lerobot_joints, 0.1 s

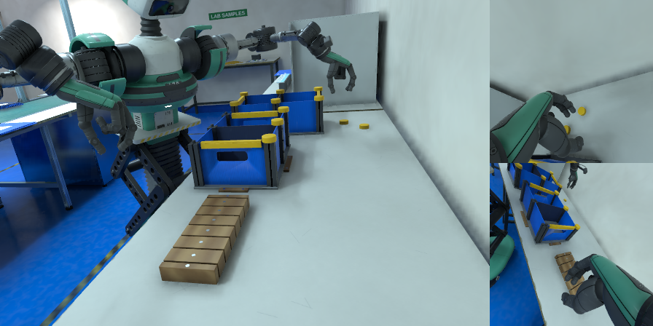R joints 109 87 -89 96 123 -81 -57, 446 -386 1008, -1 0 -100, 38 92 -1, 21, tips 15 28 125, 24 64 126, 7 65 125, -10 40 66, -21 39 60. L joints 137 84 -125 115 56 -88 86, 481 457 968, 1 2 -100, -55 -83 -2, 46, tips 15 -16 124, 24 -77 125, 6 -77 126, -10 -40 66, -21 -39 60. Torso joints 216. Base. Camera 1079 -660 1184, -66 66 -35, 73 68 -10
{"right_j1.pos": 109.0, "right_j2.pos": 87.1, "right_j3.pos": -88.8, "right_j4.pos": 96.4, "right_j5.pos": 122.6, "right_j6.pos": -81.1, "right_j7.pos": -57.2, "right_grip.pos": 22, "right_thumb_x.pos": 15.4, "right_thumb_y.pos": 28.3, "right_thumb_z.pos": 124.6, "right_index_x.pos": 24.1, "right_index_y.pos": 64.4, "right_index_z.pos": 125.8, "right_middle_x.pos": 6.6, "right_middle_y.pos": 65.0, "right_middle_z.pos": 125.1, "right_ring_x.pos": -9.9, "right_ring_y.pos": 39.9, "right_ring_z.pos": 65.8, "right_little_x.pos": -21.1, "right_little_y.pos": 38.8, "right_little_z.pos": 59.9, "left_j1.pos": 136.9, "left_j2.pos": 84.1, "left_j3.pos": -124.8, "left_j4.pos": 114.5, "left_j5.pos": 56.2, "left_j6.pos": -88.3, "left_j7.pos": 85.9, "left_grip.pos": 48, "left_thumb_x.pos": 14.9, "left_thumb_y.pos": -15.8, "left_thumb_z.pos": 124.1, "left_index_x.pos": 24.0, "left_index_y.pos": -77.4, "left_index_z.pos": 125.1, "left_middle_x.pos": 5.9, "left_middle_y.pos": -77.0, "left_middle_z.pos": 125.5, "left_ring_x.pos": -9.8, "left_ring_y.pos": -40.2, "left_ring_z.pos": 66.0, "left_little_x.pos": -21.5, "left_little_y.pos": -39.1, "left_little_z.pos": 59.7, "t1.pos": 216.3, "forward.pos": 0.0, "left.pos": 0.0, "turn_left.pos": 0.0}

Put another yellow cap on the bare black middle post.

{"right_j1.pos": 108.9, "right_j2.pos": 87.0, "right_j3.pos": -88.8, "right_j4.pos": 96.3, "right_j5.pos": 122.6, "right_j6.pos": -81.1, "right_j7.pos": -57.2, "right_grip.pos": 23, "right_thumb_x.pos": 15.5, "right_thumb_y.pos": 28.0, "right_thumb_z.pos": 124.7, "right_index_x.pos": 24.1, "right_index_y.pos": 64.3, "right_index_z.pos": 125.8, "right_middle_x.pos": 6.6, "right_middle_y.pos": 64.4, "right_middle_z.pos": 125.1, "right_ring_x.pos": -10.0, "right_ring_y.pos": 40.0, "right_ring_z.pos": 65.8, "right_little_x.pos": -20.9, "right_little_y.pos": 39.2, "right_little_z.pos": 59.6, "left_j1.pos": 131.0, "left_j2.pos": 85.1, "left_j3.pos": -126.7, "left_j4.pos": 104.7, "left_j5.pos": 53.9, "left_j6.pos": -73.7, "left_j7.pos": 77.4, "left_grip.pos": 49, "left_thumb_x.pos": 14.8, "left_thumb_y.pos": -15.8, "left_thumb_z.pos": 124.0, "left_index_x.pos": 24.0, "left_index_y.pos": -76.8, "left_index_z.pos": 125.1, "left_middle_x.pos": 5.8, "left_middle_y.pos": -77.0, "left_middle_z.pos": 125.5, "left_ring_x.pos": -9.9, "left_ring_y.pos": -40.3, "left_ring_z.pos": 65.5, "left_little_x.pos": -20.9, "left_little_y.pos": -39.5, "left_little_z.pos": 59.1, "t1.pos": 216.3, "forward.pos": 0.0, "left.pos": 0.1, "turn_left.pos": 0.0}
